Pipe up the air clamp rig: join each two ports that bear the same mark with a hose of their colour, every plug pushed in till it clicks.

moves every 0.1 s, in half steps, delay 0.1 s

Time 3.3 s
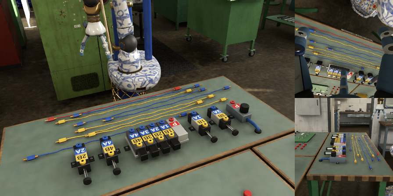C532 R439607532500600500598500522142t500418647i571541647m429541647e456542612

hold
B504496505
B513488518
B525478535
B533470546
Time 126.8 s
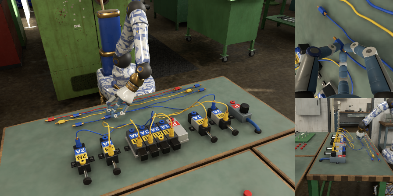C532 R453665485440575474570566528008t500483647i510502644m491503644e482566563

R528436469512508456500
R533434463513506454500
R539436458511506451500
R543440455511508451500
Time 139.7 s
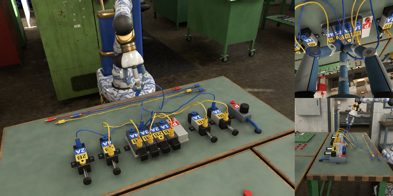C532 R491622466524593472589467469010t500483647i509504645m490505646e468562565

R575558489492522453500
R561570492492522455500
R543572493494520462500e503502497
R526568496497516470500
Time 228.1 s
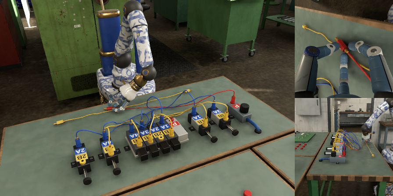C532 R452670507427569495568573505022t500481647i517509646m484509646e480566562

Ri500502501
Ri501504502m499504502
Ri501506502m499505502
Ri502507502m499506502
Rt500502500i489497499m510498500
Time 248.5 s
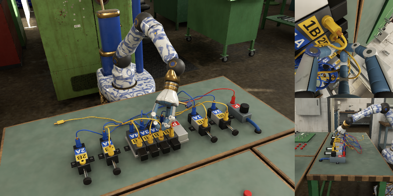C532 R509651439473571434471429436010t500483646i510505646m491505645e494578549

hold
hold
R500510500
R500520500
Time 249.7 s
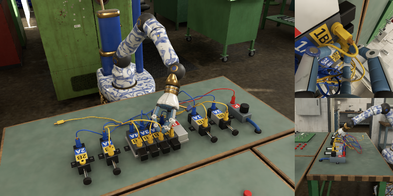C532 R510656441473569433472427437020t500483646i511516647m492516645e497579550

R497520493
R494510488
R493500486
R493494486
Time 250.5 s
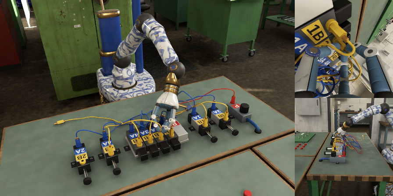C532 R509654439473570434472429436011t500483646i511506646m492505644e495579549

R499498498m505499498
Ri494497498m505498498
Rt500498500i505505501m491506502
Rt500498501i506506501m489507503
R500498500i507507501m488508503
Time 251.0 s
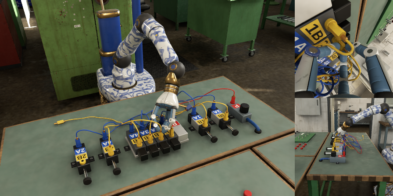C532 R509654439473570434471429436015t500481646i513506646m489506645e495579549

R501496504i503503500m496503501
R504492509i501500500m501500500
R507484516i499499500
R508476520t500501499
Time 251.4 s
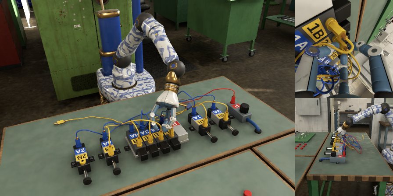C532 R510653440473570434472429436024t500480647i518510646m483510647e495578550

R508464527
R509454533503496503500
R503454530510488511500
R493458523517480516500
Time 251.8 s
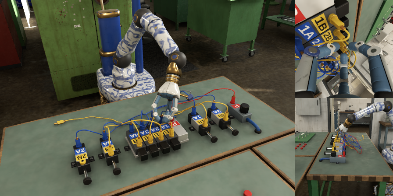C532 R512645446473571435474429434022t500481646i517510647m484510647e493574555

R481462520522474521500
R473464527525470524500
R464466531525468526500
R456470531525468526500
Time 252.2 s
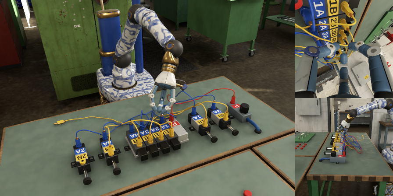C532 R507637451474576441500439421022t500481646i517510647m484510647e486570557

R450474531525470524500
R443478532527470525500
R437482535527468527500
R430484535525468526500
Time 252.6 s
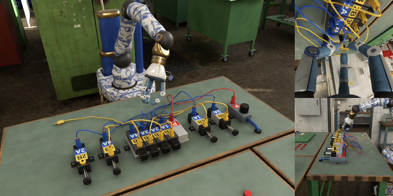C532 R496631458473581449530456415022t500481646i517510647m484510647e478565561

R428490537525470526500
R424494538525470526500
R420498537527470527500
R416500536527468527500
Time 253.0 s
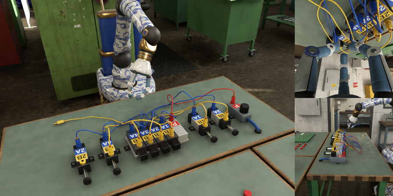C532 R480630466468584456556479419022t500481646i517510647m484510647e470562567

R414504535525468526500
R414508535525470526500
R414512535525470526500
R414516533527468527500
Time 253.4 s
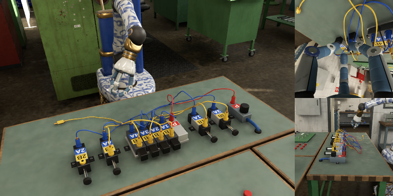C532 R462631474461585463575505434022t500481646i517510647m484510647e465559573

R413518531527468527500
R413522529525470526500
R416526528525470524500
R418528526525468524500
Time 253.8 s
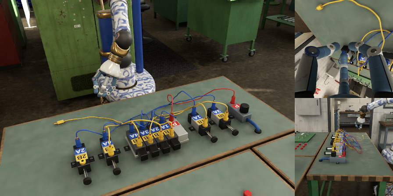C532 R443635481454583468585530456022t500481646i517510647m484510647e461558577

R420532525525468526500
R425534524525470526500
R430538519525470526500
R433542515525468526500
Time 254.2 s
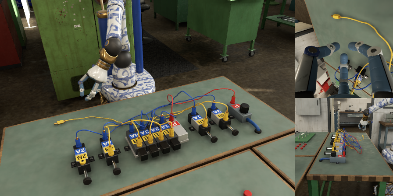C532 R426642486446579471584552484022t500481646i517510647m484510647e459558578

R440544511525468526500
R445546508523468526500
R454546504521472523500
R464544504520474521500
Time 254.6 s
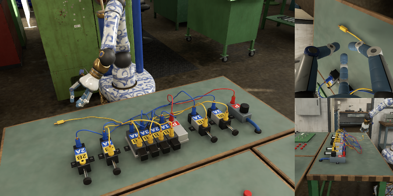C532 R413652488438573471573567513022t500481646i517510647m484510647e459559574

R475536500515480516500
R484526498510488511500
R488524497505494505500
R490520498
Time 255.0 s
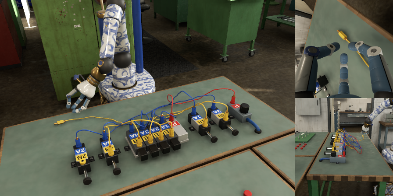C532 R408659488435570470564572529022t500481646i517510647m484510647e459561567

R494512499
R498504500
hold
hold
R480508489
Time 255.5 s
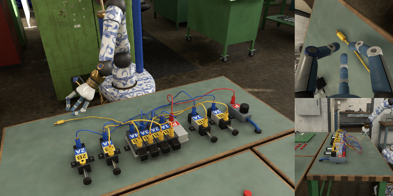C532 R407661488435570470563572529022t500481646i517510647m484510647e460561565

R461520481500502500500
R459532480
R471536485
R479534491
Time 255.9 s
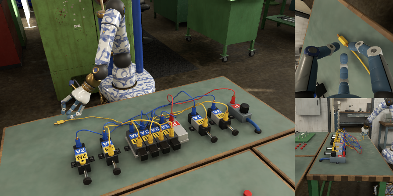C532 R400665484435570471564572529022t500481646i517510647m484510647e459564558

R487526495
R493518496
R495512497
R497510497
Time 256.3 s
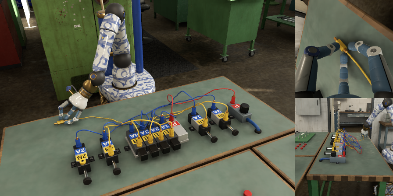C532 R397671483434570471563572529020t500481646i516508646m484508646e459567552

Rm498503501
Ri501505502m498505502
hold
Rt500501500i490498500m511497499
Ri485495494m515495494
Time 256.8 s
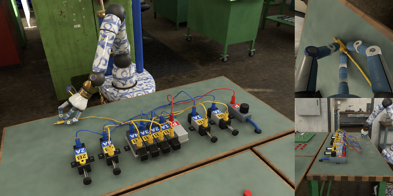C532 R397671483435570471563572529018t500482646i515506645m485506645e459567552

Ri487496494
Ri492501497m508500497
Rt500501501
hold
Rt500502501
hold
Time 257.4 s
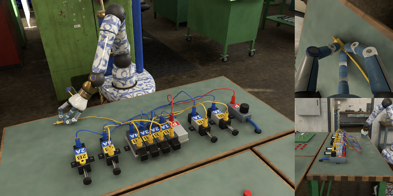C532 R397672483434570471563572529009t500483647i510503645m491503645e459567551

hold
Rt500499499
Rt500499498
Rt500498497
hold
R500498500t500500501
R500488500
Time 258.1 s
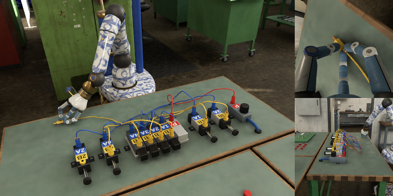C532 R397672483434570471563572529010t500482645i510503645m491503645e459567551

R500474500498502500500
R502464499495506495500
R503456495492512490500
R505450489488520483500
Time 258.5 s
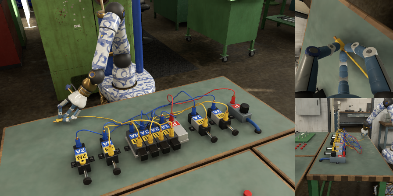C532 R397667482435570471565571526010t500482646i510504645m491504645e459565555

R508446481483526477500
R510444474481530475500
R516444467480530473500
R519446461480530473500
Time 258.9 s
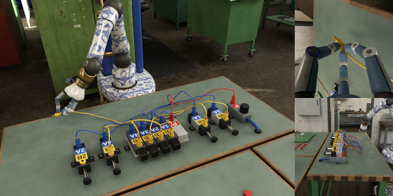C532 R399656479441576473578562506010t500482646i510504645m491504645e456563560

R523448456480530473500
R524450450478530472500
R527452447478530472500
R530456443478530472500
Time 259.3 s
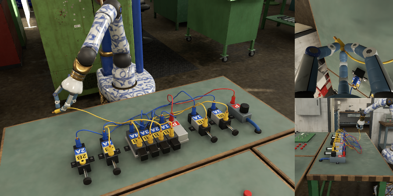C532 R404645469451583473587544479010t500482646i510504645m491504645e454563560

R530460439480530473500
R531462435478530472500
R534464434478530472500
R534470434478530472500
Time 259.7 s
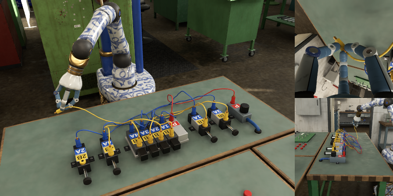C532 R411636457463588470586521454010t500482646i510504645m491504645e454566553

R534474434478530472500
R534478434478530472500
R534482434478530472500
R534488434478530472500
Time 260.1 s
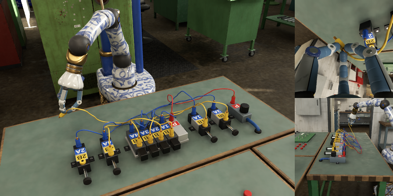C532 R419631442473589464575495434010t500482646i510504645m491504645e453571545

R533492436478530472500
R533496438478530472500
R530502441477530474500
R529508445477530474500
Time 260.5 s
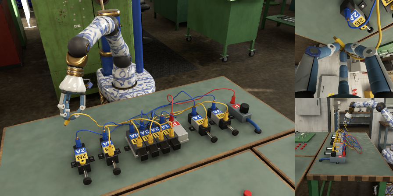C532 R426629428482588456554471421010t500482646i510504645m491504645e453578536

R528514449478530472500
R525520454476530472500
R520526459476530472500
R518532465478530472500
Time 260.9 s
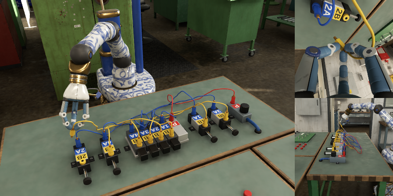C532 R433632417488583446527450418010t500482646i510504645m491504645e454582532

R515540471479530475500
R511540480481526477500
R507536489484520480500
R503530495489514487500
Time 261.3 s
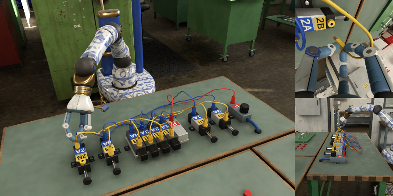C532 R436639410490576436499436423010t500482646i510504645m491504645e456583531

R503526497494508492500
R502522499497504497500
R500518498
R500510500
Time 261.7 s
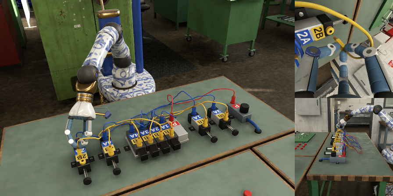C532 R437645409490573433488432428010t500482646i510504645m491504645e457583531

R500504500
hold
hold
R505504503500500498500
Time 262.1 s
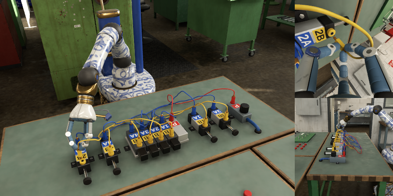C532 R437647409490573432489432428010t500482646i510504645m491504645e457584530

R509508506503500497500
R505510503503500497500
R500510500
R497508497
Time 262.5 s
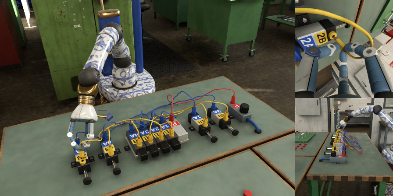C532 R438648410491574433487433427010t500482646i510504645m491504645e457584530

R497508497
R497508497
R498508500
hold
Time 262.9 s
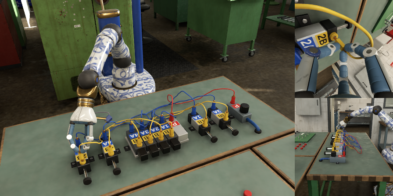C532 R437650409492574434487433427010t500482646i510504645m491504645e456585529

hold
hold
R502510500
R502518500
